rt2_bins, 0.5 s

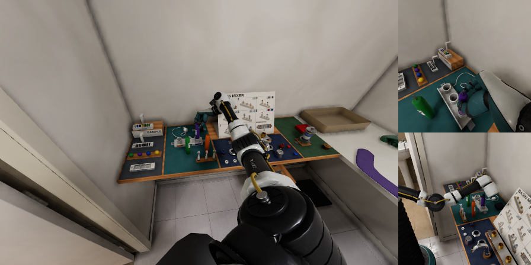R 541 -521 137, 4 56 -83, 100 -5 1, 9, tips 15 30 124, 15 62 126, 7 45 62, -10 43 56, -22 42 51. Base. Head -44 39. Camera 64 -66 636, 55 -54 -64, -69 -72 1

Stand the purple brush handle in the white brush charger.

0 128 128 128 128 128 128 202 127 114 130 127 143 131 128 127 132 128 126 131 128 127 131 128 128 128 128 128
